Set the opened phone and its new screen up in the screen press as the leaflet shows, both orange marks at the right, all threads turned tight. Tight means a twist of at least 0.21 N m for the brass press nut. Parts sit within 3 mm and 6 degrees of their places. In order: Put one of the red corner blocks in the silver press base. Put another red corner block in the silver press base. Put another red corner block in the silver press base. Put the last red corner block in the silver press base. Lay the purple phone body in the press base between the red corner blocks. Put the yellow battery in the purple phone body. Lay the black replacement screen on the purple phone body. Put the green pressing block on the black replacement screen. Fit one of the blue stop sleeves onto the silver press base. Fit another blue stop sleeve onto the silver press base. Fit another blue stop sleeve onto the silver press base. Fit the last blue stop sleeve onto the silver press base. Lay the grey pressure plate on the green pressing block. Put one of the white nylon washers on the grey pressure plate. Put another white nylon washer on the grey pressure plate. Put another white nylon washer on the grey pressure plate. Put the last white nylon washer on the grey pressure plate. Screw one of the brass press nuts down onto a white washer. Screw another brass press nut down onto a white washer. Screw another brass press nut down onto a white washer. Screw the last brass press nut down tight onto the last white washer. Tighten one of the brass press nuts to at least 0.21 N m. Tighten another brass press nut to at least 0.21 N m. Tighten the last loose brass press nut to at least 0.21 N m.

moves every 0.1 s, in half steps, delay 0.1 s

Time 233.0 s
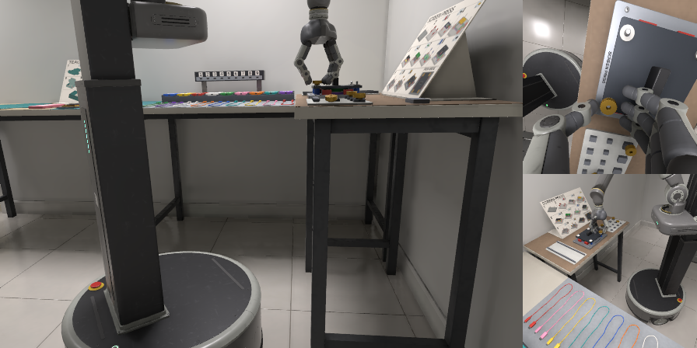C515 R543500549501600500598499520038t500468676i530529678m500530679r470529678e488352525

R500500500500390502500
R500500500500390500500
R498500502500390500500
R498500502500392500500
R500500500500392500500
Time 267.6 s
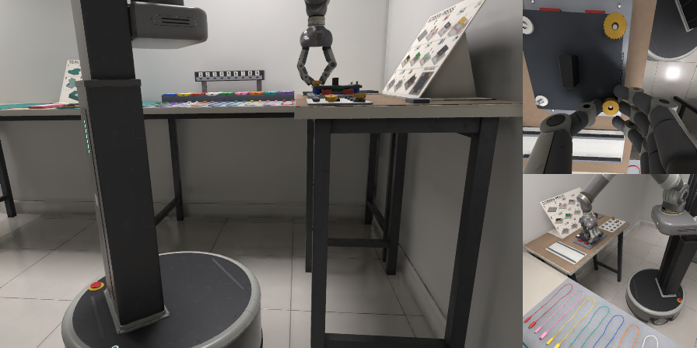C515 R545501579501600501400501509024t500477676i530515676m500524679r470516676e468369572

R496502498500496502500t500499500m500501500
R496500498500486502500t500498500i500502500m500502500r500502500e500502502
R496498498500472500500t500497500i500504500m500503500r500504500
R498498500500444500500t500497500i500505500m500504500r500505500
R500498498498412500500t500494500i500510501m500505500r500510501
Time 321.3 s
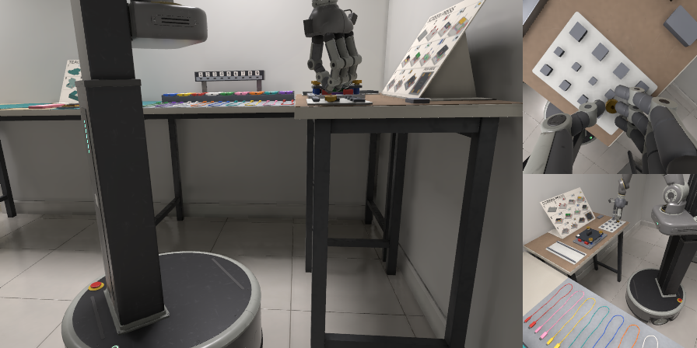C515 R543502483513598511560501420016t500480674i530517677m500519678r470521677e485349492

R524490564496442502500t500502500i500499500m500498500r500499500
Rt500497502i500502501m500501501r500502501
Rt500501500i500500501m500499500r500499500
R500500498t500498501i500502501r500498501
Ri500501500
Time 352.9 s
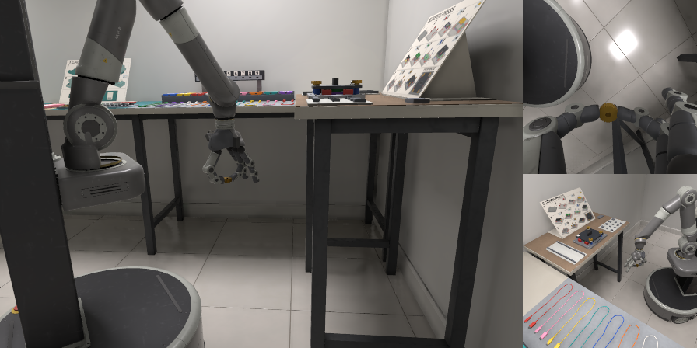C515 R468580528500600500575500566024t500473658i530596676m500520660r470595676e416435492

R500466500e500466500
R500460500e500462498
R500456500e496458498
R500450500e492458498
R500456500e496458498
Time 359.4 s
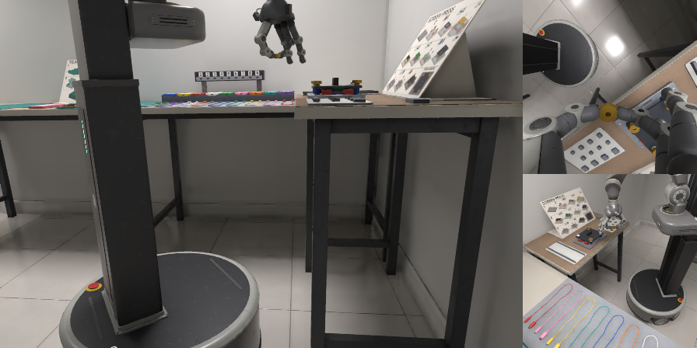C515 R510483556500600500574500567024t500473658i530595676m500520660r470595676e459337520

R544504507500482500500
R573508513500472500500
R593508518500464500500
R601508519500460500500
R605510519502460498500
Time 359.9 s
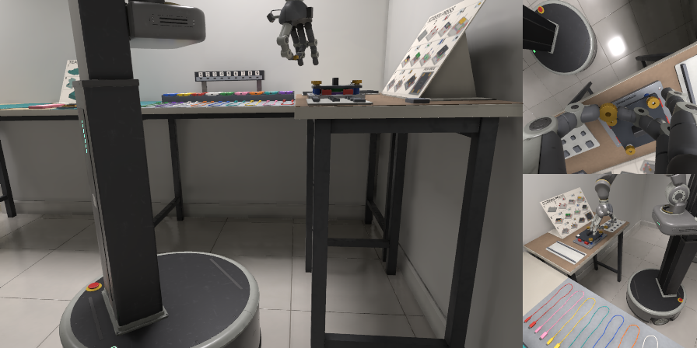C515 R527485560499600500555501583024t500473658i530595676m500520660r470595676e470342522

R603510519502460498500
R603510519500460498500
R603510519500460498500
R597510518502462498500
R577506515502470498500
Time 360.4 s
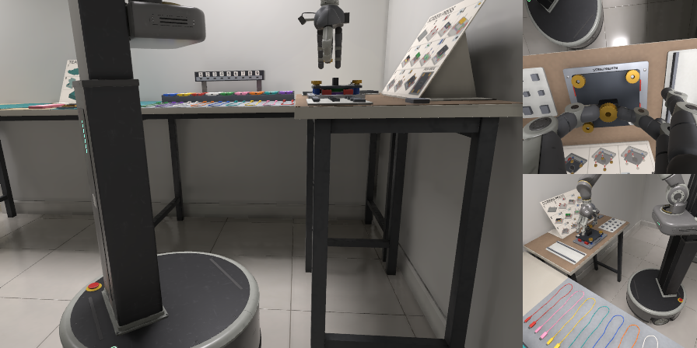C515 R556488565499600500519500598024t500473658i530595676m500520660r470595676e490355524

R553504510502480498500
R526502506500490498500
hold
hold
R498498500502500498500
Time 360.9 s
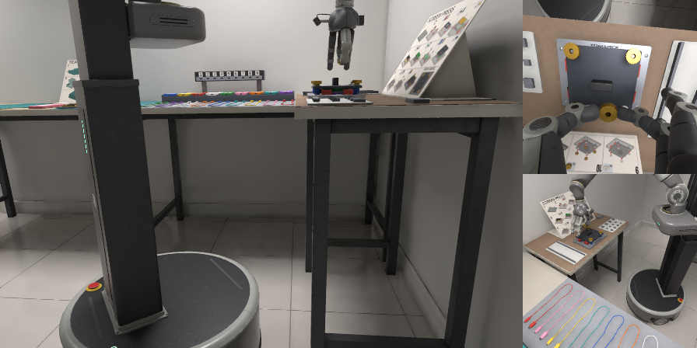C515 R566489567500600500506500600024t500473658i530595676m500520660r470595676e498362525

hold
hold
R513508513500482500500
R528520526498462500500
R542532537498446500500
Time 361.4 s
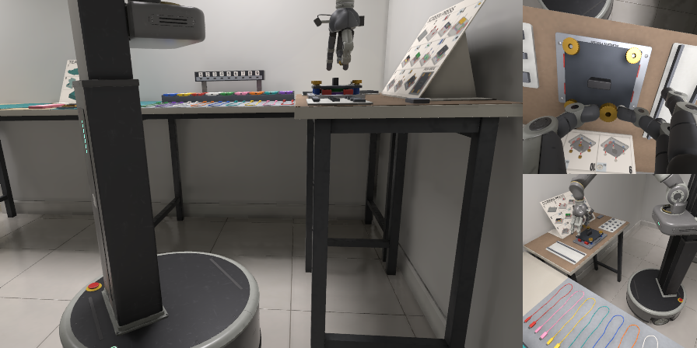C515 R568490569500600501496499600024t500473658i530595676m500520660r470595676e499363525

R545540543500438500500
R534542530500454498500
R519540517500476498500
R506524506502490498500
hold
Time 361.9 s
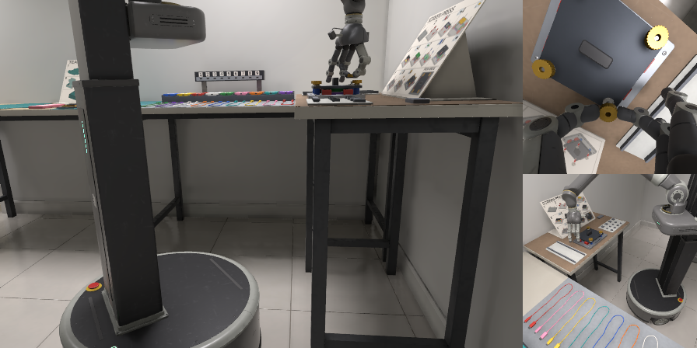C515 R576501577500600500458500591024t500473658i530595676m500520660r470595676e509377528

hold
R500498500
hold
hold
hold
R500500500
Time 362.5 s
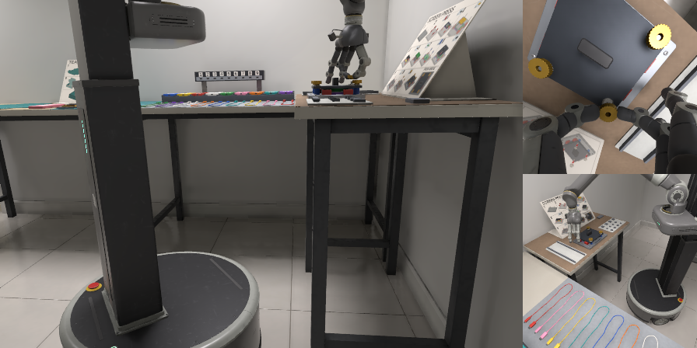C515 R576501577500600501457499590024t500473658i530595676m500520660r470595676e509378528

R500504498
R500506498
R500506498
R500506500
R500508500
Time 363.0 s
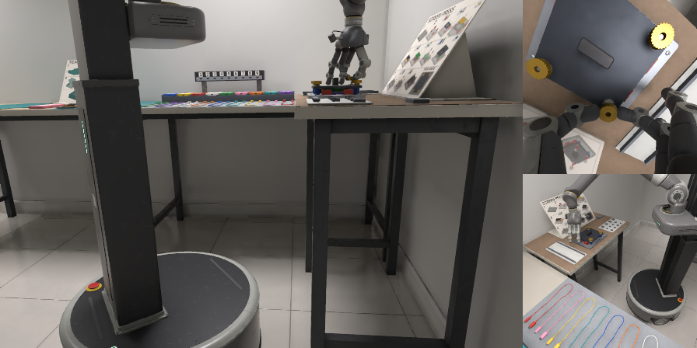C515 R577502577500600501457499590024t500473658i530595676m500520660r470595676e509378528

R500508500
R500508500
R500506500
hold
hold
R500502500500508500500
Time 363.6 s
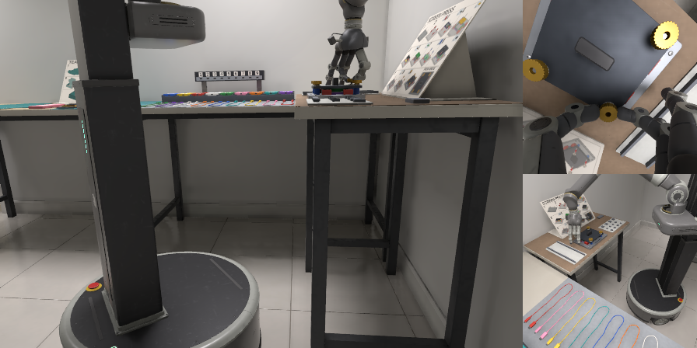C515 R576504576500600501457499590024t500473658i530595676m500520660r470595676e510379528

R500502500500522500500
R502502500500552500500
R502502500500584502500
R502502500500598502500
R502502500498600502500
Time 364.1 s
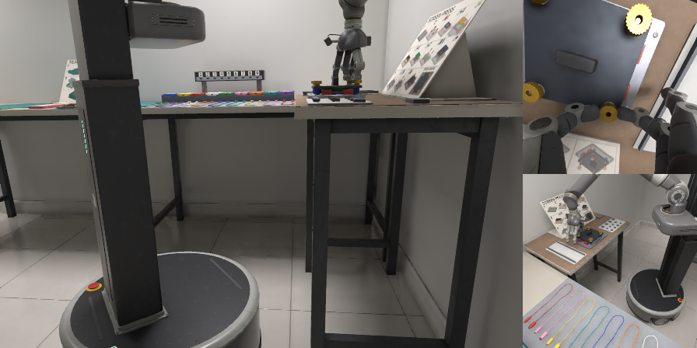C515 R577504577500600501496499600024t500473658i530595676m500520660r470595676e509379531

R502502500500600500500
R502502500500594500500
R500500500500558502500
hold
hold
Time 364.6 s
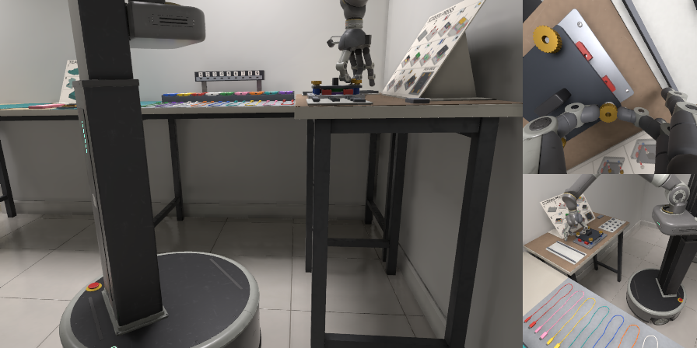C515 R577504577500600500571500570024t500473658i530595676m500520660r470595676e506378539

Rt500504498m500494498
R500500500t500501499m500498499
R500498500t500499500m500501500
R500492500t500498500m500502500
R500476500t500497500m500503500
R500456500t500495500m500504499
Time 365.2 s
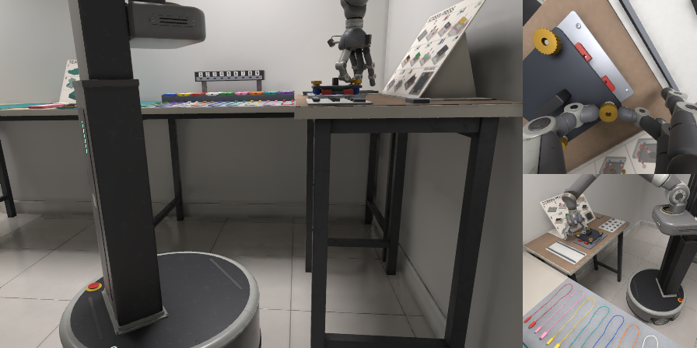C515 R577504577499600500571500570027t500471658i530595676m500522660r470595676e505378539

R500448500t500495500i500515492m500508500r500514492
R500454498t500497500i500520489r500520488
R500472500t500499500i500519488r500520487
Ri500515489r500515490
Ri500511491r500510492
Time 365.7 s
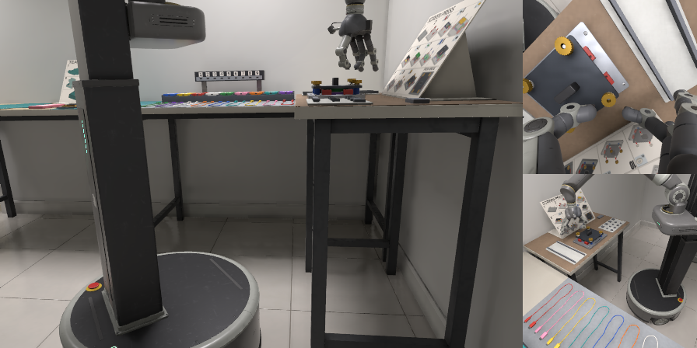C515 R577492577500600500571500570040t500467658i530613667m500530660r470612666e502373537

R500500500i500508494r500507494
hold
Rt500494507i500497503m500507506r500498502
Rt500475518i500485511m500526517r500486511
Rt500457519i500475516m500546518r500475516
